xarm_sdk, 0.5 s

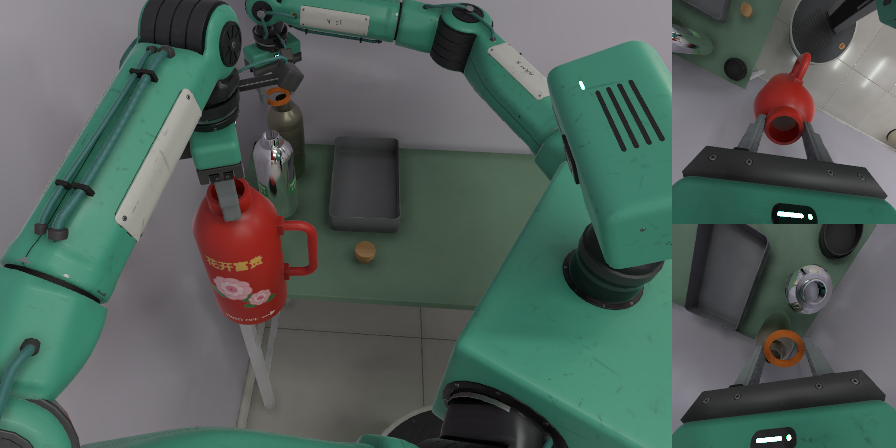R 760 -290 283, 0 0 -100, 36 93 0, 57. L 472 128 501, 0 0 -100, -75 66 0, 53. Base. Camera 113 408 957, 37 -53 -77, -82 -57 -1
right.set_servo_cartesian([760.3, -290.4, 283.3, -180.0, 0.3, 158.9])
right.set_gripper_position(441)
left.set_servo_cartesian([472.1, 128.3, 500.6, -179.9, 0.1, -131.6])
left.set_gripper_position(412)
base.move(0.0, 0.0, 0.0)

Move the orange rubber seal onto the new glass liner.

right.set_servo_cartesian([723.2, -217.1, 288.8, -180.1, 0.0, 158.9])
right.set_gripper_position(412)
left.set_servo_cartesian([472.2, 128.8, 501.1, -179.8, 0.1, -131.6])
left.set_gripper_position(313)
base.move(0.1, 0.0, 0.0)
